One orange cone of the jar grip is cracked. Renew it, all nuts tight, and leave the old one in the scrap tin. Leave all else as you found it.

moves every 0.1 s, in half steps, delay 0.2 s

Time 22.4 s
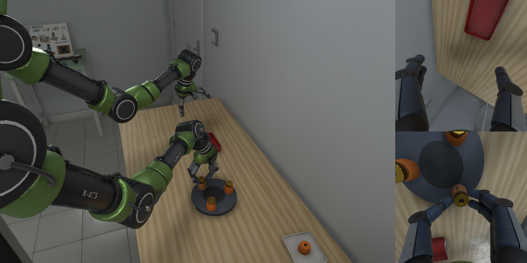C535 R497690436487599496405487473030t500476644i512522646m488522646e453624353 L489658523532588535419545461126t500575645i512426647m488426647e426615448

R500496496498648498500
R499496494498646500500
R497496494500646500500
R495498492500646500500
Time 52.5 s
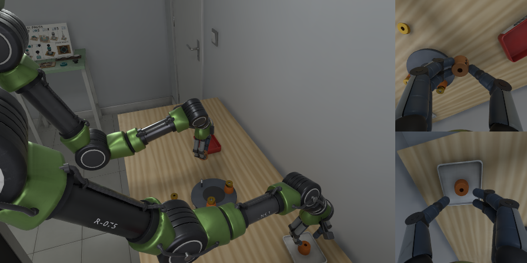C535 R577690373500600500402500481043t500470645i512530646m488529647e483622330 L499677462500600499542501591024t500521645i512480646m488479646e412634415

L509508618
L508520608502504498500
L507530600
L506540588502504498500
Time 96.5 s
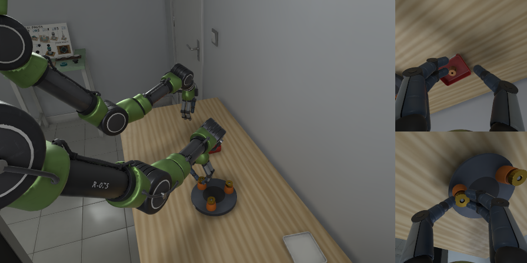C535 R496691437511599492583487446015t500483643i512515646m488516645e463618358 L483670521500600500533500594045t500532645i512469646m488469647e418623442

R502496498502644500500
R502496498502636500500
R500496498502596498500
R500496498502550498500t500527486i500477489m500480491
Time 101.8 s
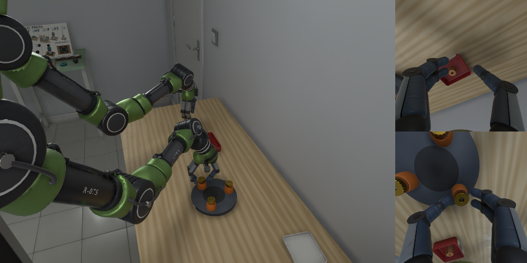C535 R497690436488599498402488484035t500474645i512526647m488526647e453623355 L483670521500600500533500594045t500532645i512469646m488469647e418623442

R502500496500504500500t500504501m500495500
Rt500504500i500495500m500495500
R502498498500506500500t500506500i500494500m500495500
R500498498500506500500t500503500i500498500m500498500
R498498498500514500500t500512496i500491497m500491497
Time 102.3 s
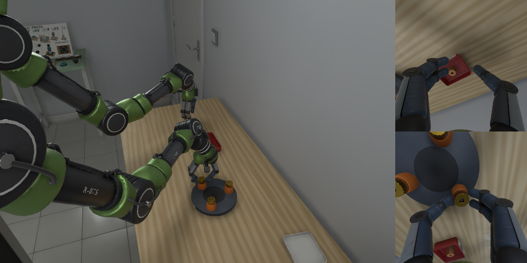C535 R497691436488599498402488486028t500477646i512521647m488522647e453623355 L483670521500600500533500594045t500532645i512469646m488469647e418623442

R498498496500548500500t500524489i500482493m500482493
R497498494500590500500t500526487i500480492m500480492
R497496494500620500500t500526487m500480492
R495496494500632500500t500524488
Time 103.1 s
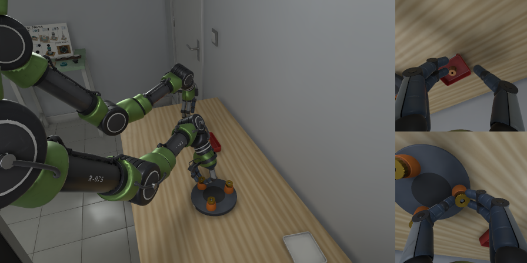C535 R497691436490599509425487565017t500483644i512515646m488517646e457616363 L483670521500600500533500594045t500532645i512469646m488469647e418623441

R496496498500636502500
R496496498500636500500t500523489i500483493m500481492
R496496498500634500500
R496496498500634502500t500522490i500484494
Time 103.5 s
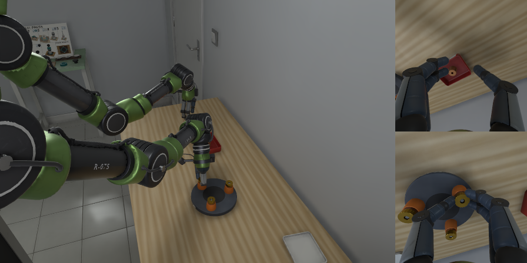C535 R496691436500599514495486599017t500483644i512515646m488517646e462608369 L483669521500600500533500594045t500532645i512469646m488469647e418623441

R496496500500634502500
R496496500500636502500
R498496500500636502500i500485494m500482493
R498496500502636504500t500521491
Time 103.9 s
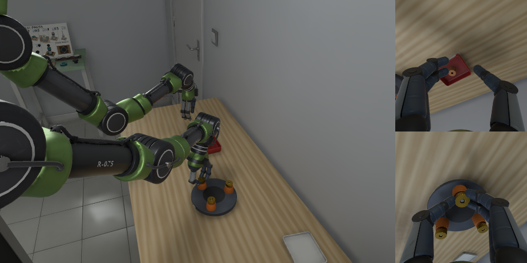C535 R496691436510599509568486572017t500483644i512515646m488517646e465607369 L483670521500600500533500594045t500532645i512469646m488469647e418623442

R500496500502634504500
R500496500502628502500t500520491
R498496498502590502500
R498496498502548502500
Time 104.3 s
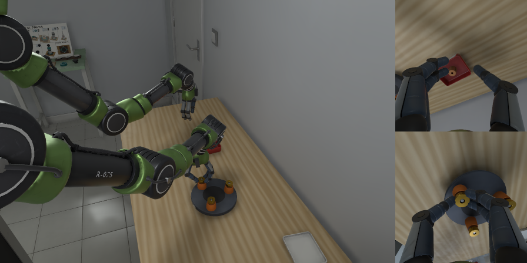C535 R496691436513599499599487500017t500483644i512515646m488518646e465613363 L483670521500600500533500594045t500532645i512469646m488469647e418623442

Rt500519492i500486494m500483493
hold
Ri500487494
R498496496500508500500
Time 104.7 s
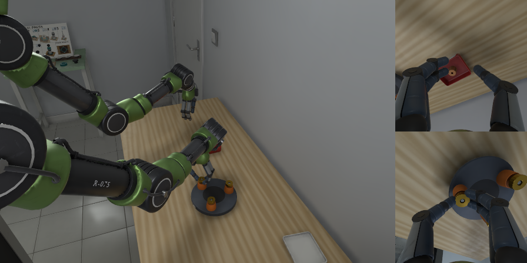C535 R496691437511599495592488462016t500483644i512515646m488517646e463617358 L483670521500600500533500594045t500532645i512469646m488469647e418623441

R500498496500546498500t500518493
R500498498500584498500
R500496498502578500500
hold
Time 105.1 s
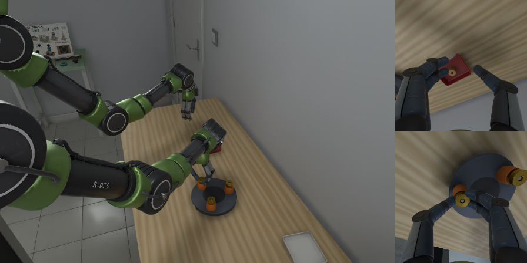C535 R496691437510599493585488449016t500483644i512515645m488517646e463618358 L483670521500600500533500594045t500532645i512469646m488469647e418623441

hold
R498498496500504500500
hold
hold
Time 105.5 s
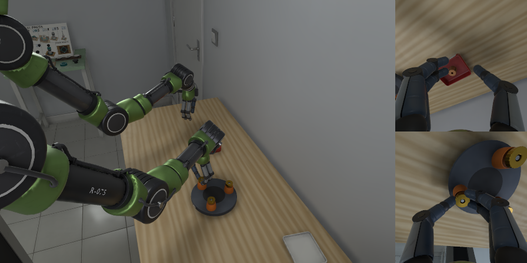C535 R496691437508599491568489428016t500483644i512515645m488518646e461621354 L483670521500600500533500594045t500532645i512469646m488469647e418623441

R498498496500532498500t500517493i500488496
R498498496500558498500
R498498496500556500500
hold
R495498494500512500500t500516494i500490496m500483493
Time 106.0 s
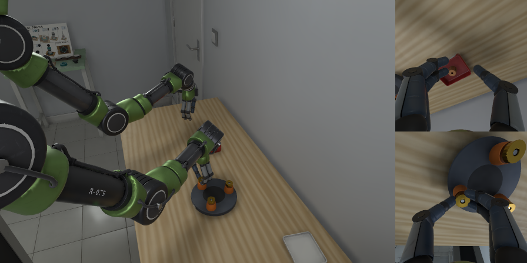C535 R496691437507599490557488419016t500483644i512514646m488518646e460622353 L483670521500600500533500594045t500532645i512469646m488469647e418623441

hold
R495498494t500515494i500491496
Rt500512496i500493497m500487495
R498498496500498500500t500504499i500498499m500496499
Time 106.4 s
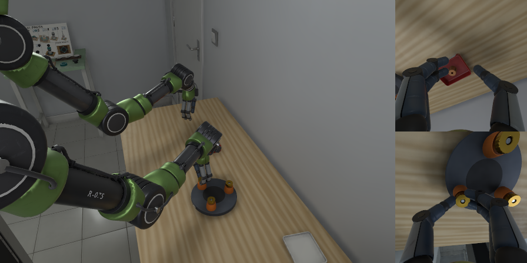C535 R496691437505599489546488412016t500483644i512514646m488518646e459623352 L483670521500600500533500594045t500532645i512469646m488469647e418623441

R500498496500496500500t500499500i500501500m500501500
R500498496500494500500t500498500i500502500m500502500
R500498496500494500500t500497500i500503500m500503500
R500498498500494500500t500496500i500504500m500504500
R500494498t500486500i500515500m500512500
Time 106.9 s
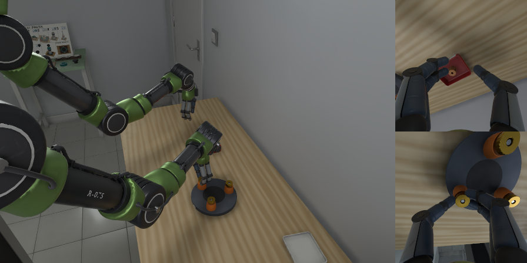C535 R496691437505599490548488413020t500481645i512516646m488520647e460623352 L483670521500600500533500594045t500532645i512469646m488469647e418623441

R500472498500500500500t500482501i500524500m500516500
R498446496500506498500i500518500
R498416496500508500500i500509500
R495398494500508500500
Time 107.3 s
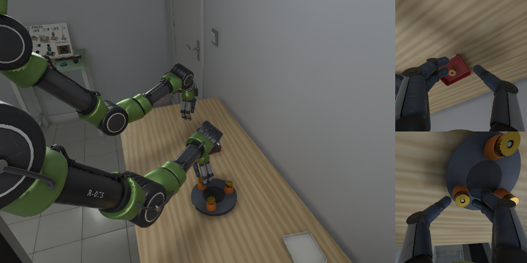C535 R496689437506599490550488414043t500469645i512529646m488530647e460623353 L483670521500600500533500594045t500532645i512469646m488469647e418623441

R498398496500506500500
R498412496500506500500
R500436496
R500456496498504500500
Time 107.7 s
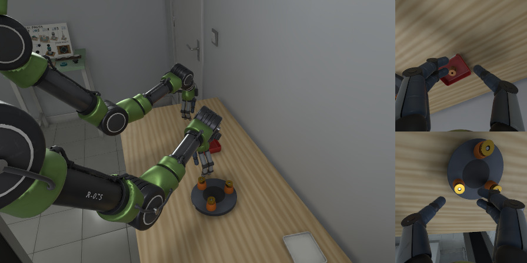C535 R496674437506599490546488412059t500461646i512538646m488537647e459623352 L483669521500600500533500594045t500532645i512469646m488469647e418623442

R500474496
hold
hold
hold
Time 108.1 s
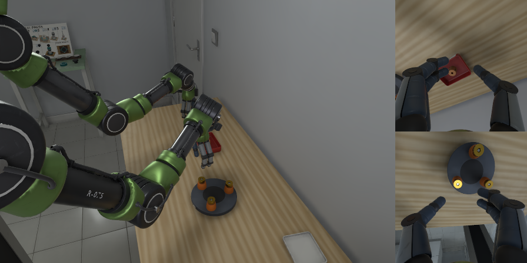C535 R496665437505599489544488411060t500461646i512538646m488537647e459623352 L483670521500600500533500594045t500532645i512469646m488469647e418623442

hold
hold
hold
hold
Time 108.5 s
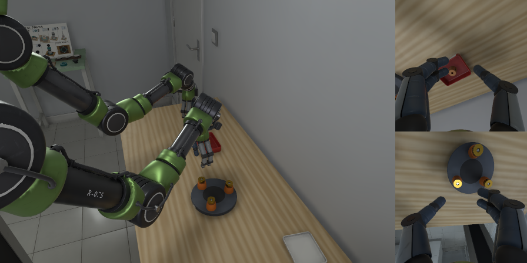C535 R496664437505599489544487411060t500461646i512538646m488537647e459623353 L483670521500600500533500594045t500532645i512469646m488469647e418623442

hold
hold
hold
hold
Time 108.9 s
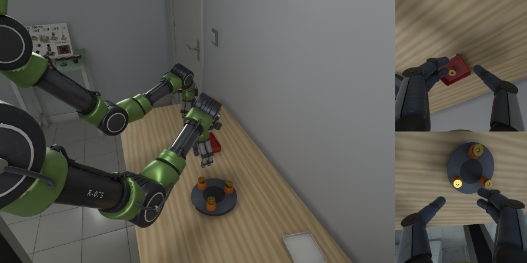C535 R496664437505599489544487411060t500461646i512538646m488537647e459623353 L483670521500600500533500594045t500532645i512469646m488469647e418623442

done
